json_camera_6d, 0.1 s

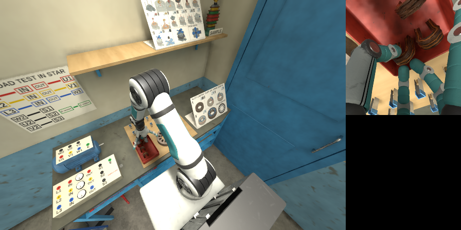R -224 187 907, 0 67 75, -58 -61 54, 22, tips 0 -19 146, 98 -32 141, 10 16 146, -11 16 146, -93 -30 143. Base. Camera 885, 0 -66 -75
{"arm": {"position": [-0.224, 0.187, 0.907], "rotation": [-0.817, 0.429, -0.386, -0.576, -0.611, 0.543], "gripper": 0.022, "thumb": [0.000, -0.019, 0.146], "index": [0.098, -0.032, 0.141], "middle": [0.010, 0.016, 0.146], "ring": [-0.011, 0.016, 0.146], "little": [-0.093, -0.030, 0.143]}, "base": [0.000, 0.000, 0.000]}

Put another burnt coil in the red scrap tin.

{"arm": {"position": [-0.215, 0.176, 0.896], "rotation": [-0.797, 0.454, -0.400, -0.605, -0.599, 0.525], "gripper": 0.037, "thumb": [0.000, -0.026, 0.147], "index": [0.110, -0.036, 0.132], "middle": [0.016, 0.022, 0.146], "ring": [-0.016, 0.021, 0.147], "little": [-0.108, -0.035, 0.133]}, "base": [0.000, 0.000, -0.001]}
